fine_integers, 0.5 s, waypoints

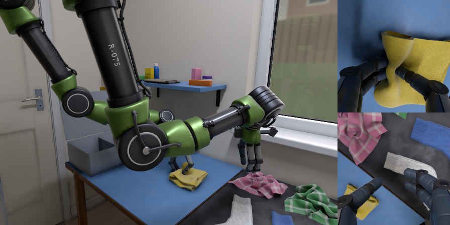R 526 -370 152, 9 0 -100, -70 -71 -6, 36, tips 0 -27 145, 12 25 147, -12 26 147. L 540 -94 21, 2 -8 -100, 19 -98 8, 7, tips 0 10 141, 12 -14 145, -12 -14 145. Base. Camera -126 -588 467, 74 64 -22, 65 -76 1
52567,-37028,15181,-28723,11890,-1252,3560,0,-2717,14521,1152,2541,14682,-1152,2565,14665,53990,-9397,2124,30433,2943,207,654,0,987,14085,1151,-1358,14472,-1152,-1397,14499,0,0,0

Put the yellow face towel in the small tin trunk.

52582,-37064,15156,-28725,11891,-1248,3578,0,-2723,14517,1151,2650,14661,-1152,2573,14659,49256,-5314,18814,30029,7232,2413,0,0,-996,13063,1151,750,13587,-1151,599,13668,-13,-4,0
